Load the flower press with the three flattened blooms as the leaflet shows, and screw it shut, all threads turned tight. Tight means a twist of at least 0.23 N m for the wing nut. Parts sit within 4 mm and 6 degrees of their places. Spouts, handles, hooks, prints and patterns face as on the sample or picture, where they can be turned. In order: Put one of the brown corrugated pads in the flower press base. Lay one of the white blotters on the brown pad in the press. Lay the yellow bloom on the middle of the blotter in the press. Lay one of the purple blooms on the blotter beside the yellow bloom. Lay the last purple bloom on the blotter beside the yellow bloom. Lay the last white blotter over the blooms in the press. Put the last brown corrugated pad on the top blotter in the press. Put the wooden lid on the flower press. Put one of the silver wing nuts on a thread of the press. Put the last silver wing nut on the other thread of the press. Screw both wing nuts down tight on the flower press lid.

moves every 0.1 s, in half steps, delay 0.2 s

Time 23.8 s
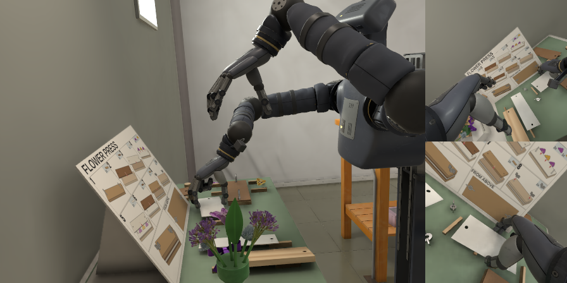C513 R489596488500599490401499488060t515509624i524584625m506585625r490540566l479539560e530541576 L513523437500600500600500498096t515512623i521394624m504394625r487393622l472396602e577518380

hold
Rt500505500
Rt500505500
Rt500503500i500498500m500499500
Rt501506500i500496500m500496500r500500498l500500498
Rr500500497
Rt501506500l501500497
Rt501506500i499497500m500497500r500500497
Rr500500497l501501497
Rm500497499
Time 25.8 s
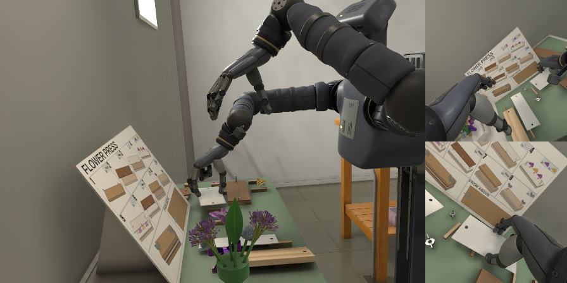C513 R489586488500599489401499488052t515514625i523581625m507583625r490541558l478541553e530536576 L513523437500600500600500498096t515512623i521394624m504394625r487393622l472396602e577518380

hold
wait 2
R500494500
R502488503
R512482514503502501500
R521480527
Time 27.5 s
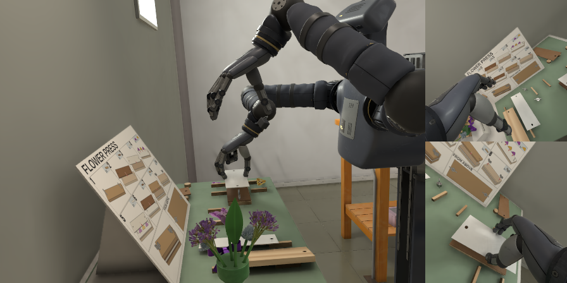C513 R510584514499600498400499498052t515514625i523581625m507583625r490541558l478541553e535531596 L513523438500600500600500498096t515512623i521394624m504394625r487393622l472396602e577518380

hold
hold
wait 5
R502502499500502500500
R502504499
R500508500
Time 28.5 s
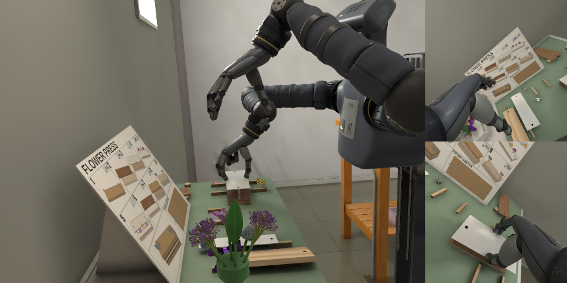C513 R510585514500600498400500498052t515514625i523581625m507583625r490541558l478541553e535532597 L513524437500600500600500498096t515512623i521394624m504394625r487393622l472396602e577518380

R500512500499500498500
R500516500
R500520500
R500522500
R500522500
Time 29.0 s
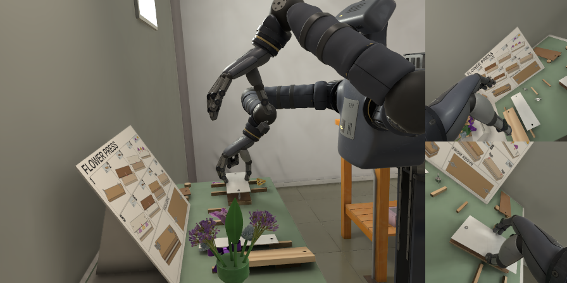C513 R510588514501600498400501499052t515514625i523581625m507583625r490541558l478541553e535534597 L513524437500600500600500498096t515512623i521394624m504394625r487393622l472396602e577518380

R500520500
R500514500
R501506502
R501502502
hold
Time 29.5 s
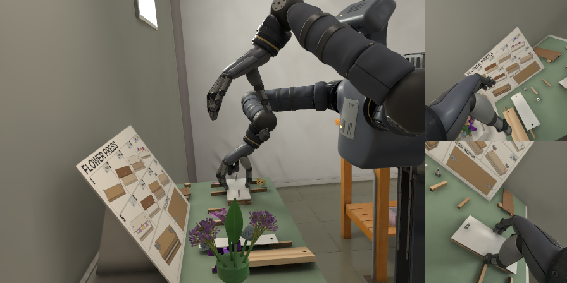C513 R510593514501600498400501499052t515514625i523580625m507583625r490541558l478541553e535537596 L513523437500600500600500498096t515512623i521394624m504394625r487393622l472396602e577518380

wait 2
Rt500504499i500499500m500498500
Rt500499500i500503500m500501500r500500502l500500502
Rt500493500i500507500m500504500r500500504l501498505
Rt500490500i500508500m500506500r500499504l500499503
Rr500500502l500499502
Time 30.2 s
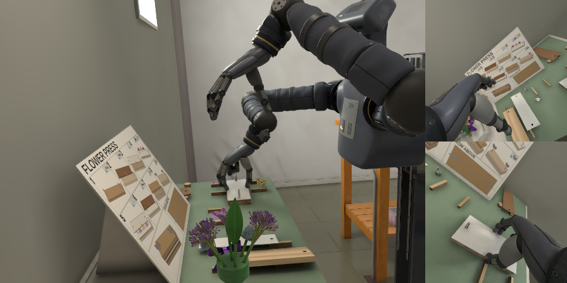C513 R510593514501600498400500499053t515514624i523582625m507583625r490541559l478541554e535537597 L513524437500600500600500498096t515512623i521394624m504394625r487393622l472396602e577518380

Rr500500502l500500502
Rr500500502
hold
Rr500500502l501500501
Rl501500501
hold
Rr500499501
R500494500
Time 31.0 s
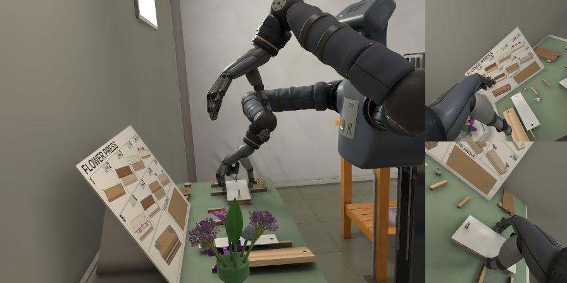C513 R510593514500600498400500499069t515504624i523589625m507589625r490541565l479539559e535537597 L513524437500600500600500498096t515512623i521394624m504394625r487393622l472396602e577518380

R500484500
R502472499e499478498
R502460499e497472499
R500460500e501474497
R500468500
R500482500
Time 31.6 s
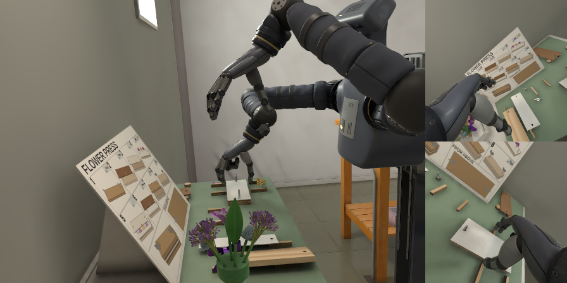C513 R510587514500600498400500499069t515504624i523589625m507589625r490540566l479539559e535533597 L513523437500600500600500498096t515512623i521394624m504394625r487393622l472396602e577517380

R500492500
hold
hold
hold
Ri500501500m500499500
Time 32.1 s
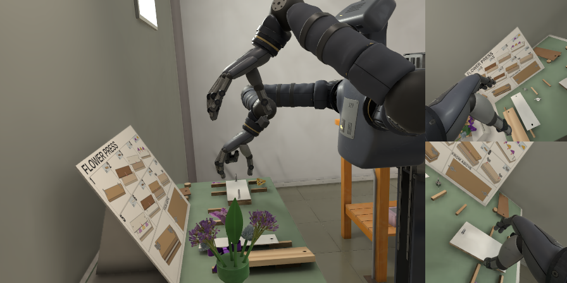C513 R510583514500600498400500499069t515504624i523589625m507589625r490540566l479539559e535531597 L513523437500600500600500498096t515512623i521394624m504394625r487393622l472396602e577518380

Rt500496501i498505501m499488498
Rt500490500i495511500m498469483
Rt500486499i494514499m499458460
Rt500487498i494511498m501468455
Ri496506498m501485468
Rt500497499
Rm500499495
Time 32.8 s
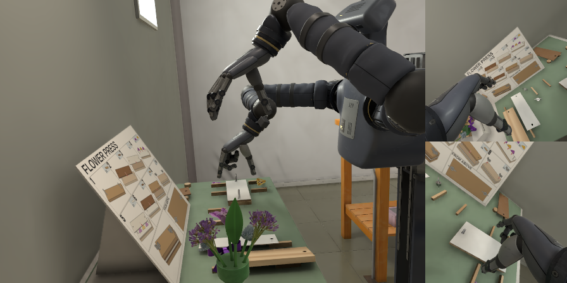C513 R510583514500600498400500499069t515491624i517604625m505547589r490540566l479539559e535531597 L513523437500600500600500498096t515512623i521394624m504394625r487393622l472396602e577518380

hold
hold
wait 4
R505500504503502501500t500510502i500495501
R510500508507506500500t500516501i500488501
R519500514513510501500t500516498
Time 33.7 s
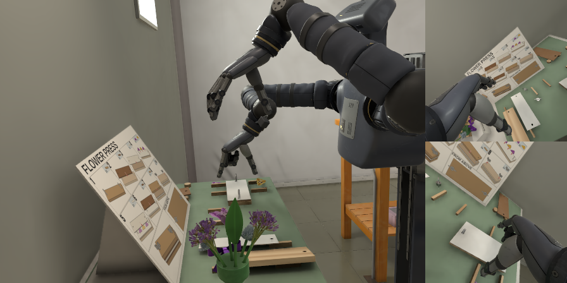C513 R510583514500600498400500499070t515488623i515603625m506543575r490540566l479539559e535531597 L513524437500600500600500498096t515512623i521394624m504394625r487393622l472396602e577518380

R526502521518514502500t500512494
R534502525524520503500t500511487i500494491e490476463
R542502530528522505500t501510485i500491486e490454453
R543502532531524506500t500505491i501489483e493438442
R543504532531524506500i500497495e495438436
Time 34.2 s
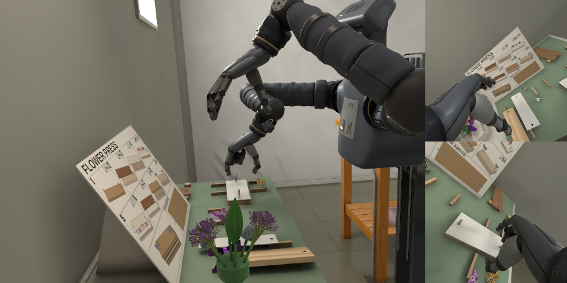C513 R516583519500599512401498511042t515509619i515589625m506543575r490540566l479539559e533528591 L513524437500600500600500498096t515512623i521394624m504394625r487393622l472396602e577518380

R543508532529522507500t500505497i500499503m500500498r500500499l500500499e498450436
R539512529526520507500t500502497i500500498m500500499r500501500l500499500e501464437
R530516523522516507500t500501500i500498497e502474441
R522522519516512506500t500501501i500496495m500500498r500501498l500500498e503482447
R513526513509508503500t500500499i499502500m500500501r500500501l501500500e501490466
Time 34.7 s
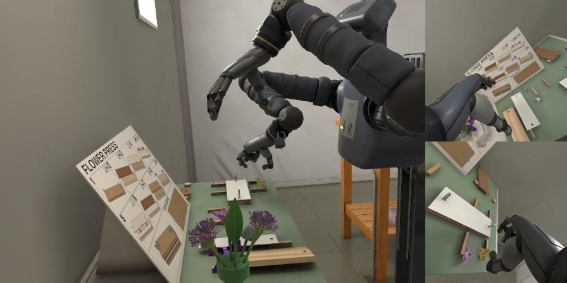C513 R528585529498593538405486529029t516517607i516579614m506543573r490540565l479539559e532514575 L513524437500600500600500498096t515512623i521394624m504394625r487393622l472396602e577518380

R507524507t500503498i500499500m501500500r500500499e502496477
R502518503t500503498i500499500m500500497r500500497l500501498e503492483
R501510502t500499500i501499497m500500501r500500501l500500501e504490488
Re503494493
R500500500i500501498r500500502l500500502
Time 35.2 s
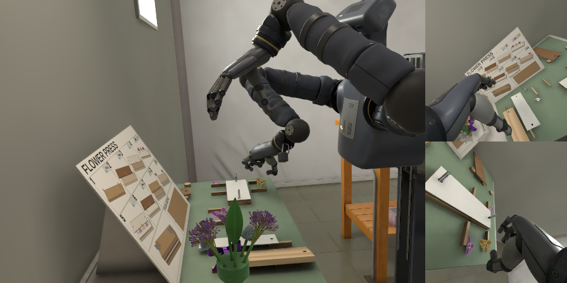C513 R531591532498589545408481534027t516519606i516578610m507543573r490541565l479539558e532510566 L513523437500600500600500498096t515512623i521394624m504394625r487393622l472396602e577518380

Rr500500501l500500501
Rt500499500
hold
R500500500
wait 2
R501506502502502499500e502498492
R501514502e501496487
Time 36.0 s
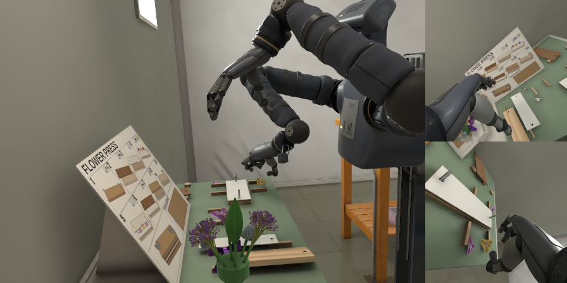C513 R531591532498589545408481534029t516516607i516578607m506543574r490541566l478539560e533510565 L513524437500600500600500498096t515512623i521394624m504394625r487393622l472396602e577518380

R499522503504500499500e499506484
R501526504506500498500e496518486
R502526506e496516493
R501522509
R501518509
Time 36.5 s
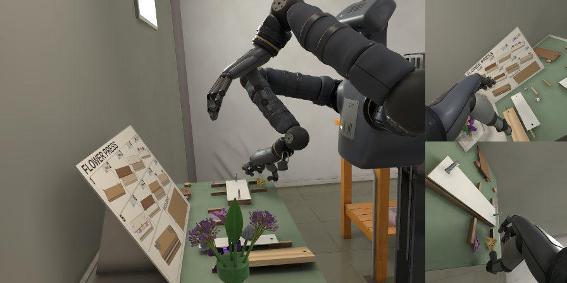C513 R532596533500588548408481534029t516516607i516578607m506543574r490541566l478539560e532511562 L513524437500600500600500498096t515512623i521394624m504394625r487393622l472396602e577518380

R500514507
hold
hold
Rt500504500i500496501
R501502502t501509500i501492501
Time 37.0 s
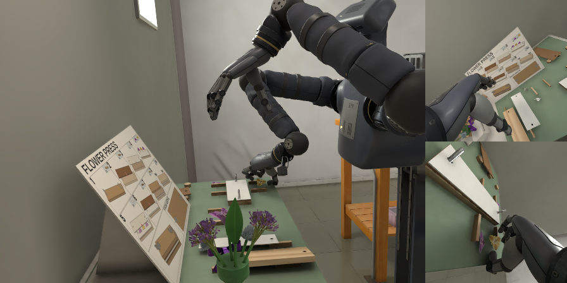C513 R532600535500588548408481534029t516516607i516577607m506543574r490541566l478539560e532514562 L513523437500600500600500498096t515512623i521394624m504394625r487393622l472396602e577518380

Rt500502500i500498500m500500499r500500499l501500499
Rt500500499i500498499m500500497r500500497l501501498
Rt500499499i500499499
Rm500500497l500501498
R500502500r500500498
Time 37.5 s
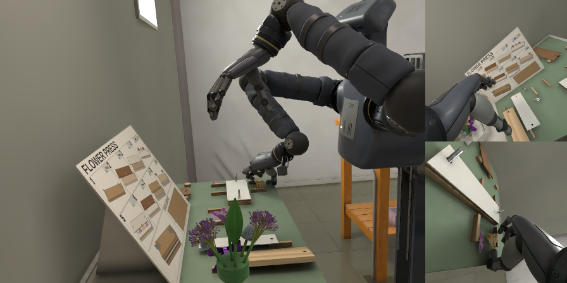C513 R531600535499588548408481534024t516520606i516575607m506543573r490541565l479539558e532514562 L513524437500600500600500498096t515512623i521394624m504394625r487393622l472396602e577518380

Rl500500499
Ri500498500
hold
hold
hold
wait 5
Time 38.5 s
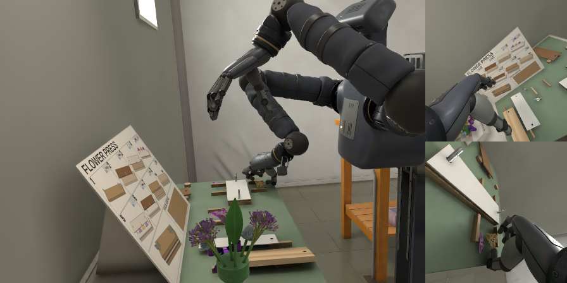C513 R531600535500588548408481534023t516521606i516575607m506543570r490541562l479540557e532514562 L513523437500600500600500498096t515512623i521394624m504394625r487393622l472396602e577518380

hold
hold
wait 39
R502500499
R502494499
R500486500i500498500
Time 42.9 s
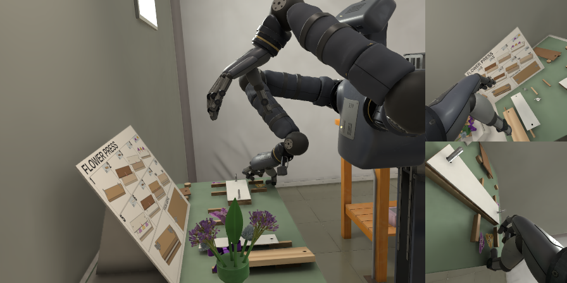C513 R531600535500588548408481534023t516521606i516575607m506543570r490541562l479540557e532514562 L513523437500600500600500498096t515512623i521394624m504394625r487393622l472396602e577518380

R501470502t500501500
R501458502t500503501i500498501m500500504r500500504l500499503
R500454500t501504501i501496501
R500454500e517452503
R500462500t501503500i501496500r500500501e519448497
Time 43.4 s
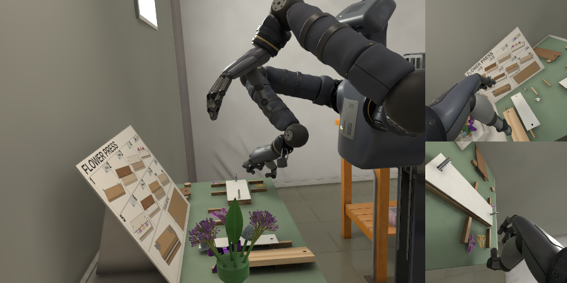C513 R532593535500588548408481534020t516523606i517572607m506543572r490540564l479539558e533510564 L513523437500600500600500498096t515512623i521394624m504394625r487393622l472396602e577518380

R500474500t500499500i500499500e515462497
R500486500t500499499i500499499m500500498r500500498l501500499e508482497
Rt500501500i500499500m500501500r500500499l501500500
Rt500501499m500500499
Ri500498500m500500499r500500499l500501499
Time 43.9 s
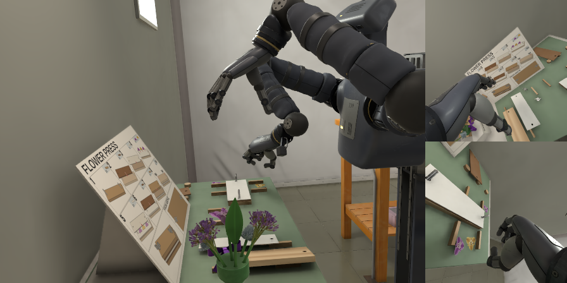C513 R532585535500588548408481534016t517524606i518568607m506543573r490540565l479539559e537500564 L513523437500600500600500498096t515512623i521394624m504394625r487393622l472396602e577518380

Rt500501500i500499500m500500501r500500501l500501500
Ri499500500l500500501
Ri500501500
hold
Rt499496500i499505500
R500500500498496497500t498489502i498511500
R500498500497490495500t498490501
R500496500493480490500i499506500
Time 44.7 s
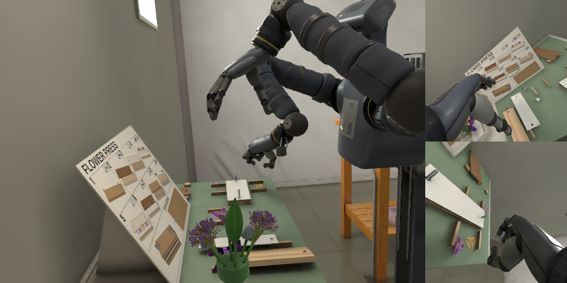C513 R531585535500588548408482534017t517525606i517569608m506544574r490540566l479539560e536500564 L513524437500600500600500498096t515512623i521394624m504394625r487393622l472396602e577518380

R500496500487470485500t500498499
R499498498483460482500
R499500498479454480500
R498502497479450480500
R495502496479448483500e526504600
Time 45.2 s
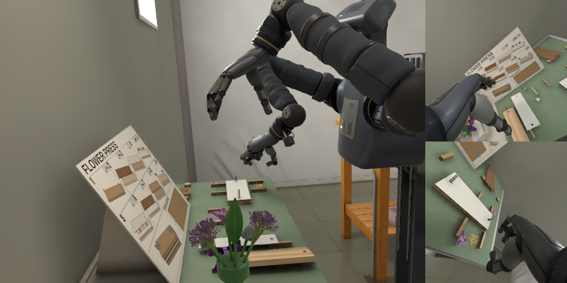C513 R531585534500592538400496508029t516516607i516578608m506544574r490540566l479539560e538498576 L513524437500600500600500498096t515512623i521394624m504394625r487393622l472396602e577518380

R491500494480448485500
R487500492479448487500
R488502493478446488500
R496502498479446490500
R507504503480448492500e545526578
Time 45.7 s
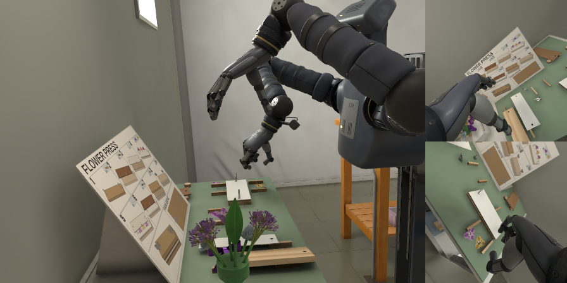C513 R529586531500598519409508459029t516516607i516578608m506544574r490540566l479539560e545500603 L513524437500600500600500498096t515512623i521394624m504394625r487393622l472396602e577518380

R512508504479450495500
R508514502483458497500
R506524501487470499500
R502530499493482500500
R500530500497492499500
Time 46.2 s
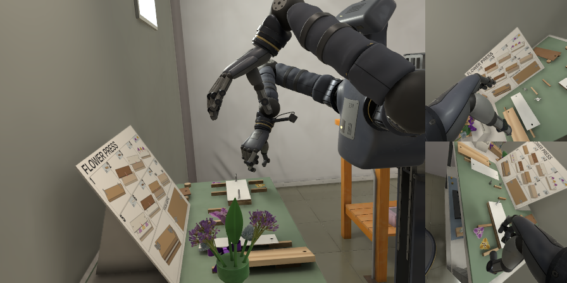C513 R530588531500600502437502423029t516516607i516578608m506544574r490540566l479539560e556508622 L513523438500600500600500498096t515512623i521394624m504394625r487393622l472396602e577518380

R500522500
R500512500
R500504500500500500500
hold
hold
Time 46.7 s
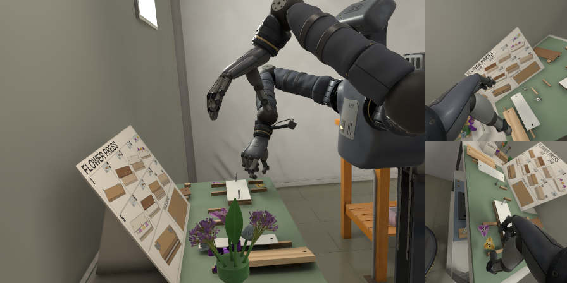C513 R531594531500600500441500419029t516516607i516578608m506544574r490540566l479539560e555514624 L513523437500600500600500498096t515512623i521394624m504394625r487393622l472396602e577518380

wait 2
R500506500
R500514500
R500522500
R499526498e491514497
R499526498500498500500
R500522500
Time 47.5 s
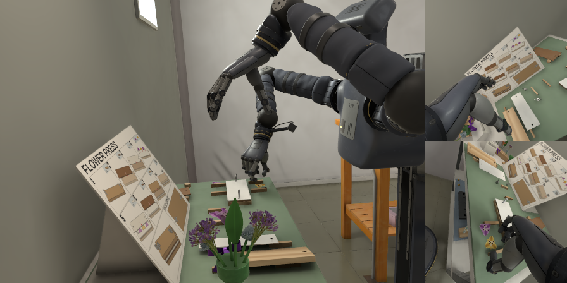C513 R530597531500600500441500419029t516516607i516578608m506544574r490540566l479539560e554516624 L513523437500600500600500498096t515512623i521394624m504394625r487393622l472396602e577518380

R501520502
R498526501t501503500i500496500
Rt502505500i501489500
R496526501i501493500
Ri501495500
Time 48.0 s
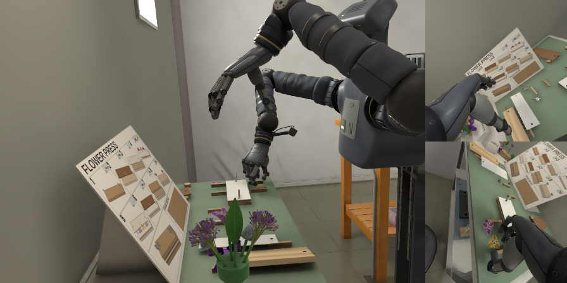C513 R531600531500600501442500418027t514518606i516577608m506544574r490540566l479539560e553517623 L514523438500600500600500498096t515512623i521394624m504394625r487393622l472396602e577518380

Ri500498500
hold
Rt502499501
Rt502501501i501496499m500500498r500500498l500500498
Rm500500497r500500497l500500497
